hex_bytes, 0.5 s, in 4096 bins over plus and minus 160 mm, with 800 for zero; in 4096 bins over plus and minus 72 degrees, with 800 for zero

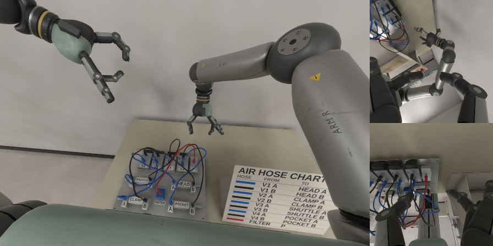R 79 492 365, -2 88 -47, 100 0 -5, 74, tips 0 -46 145, 23 102 129, 0 45 146, -23 99 132. L -167 163 348, 78 61 13, 29 -54 79, 30, tips 0 25 129, 23 -102 129, 0 -23 130, -23 -101 130. Base. Head 6 49. Camera 1555, 0 76 65, 100 0 0

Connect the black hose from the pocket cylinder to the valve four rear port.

6DD8E46508008008003E880076080180080080080089B8018008008008008008008008008009628008A084880080080080076584A800800800800800800800800
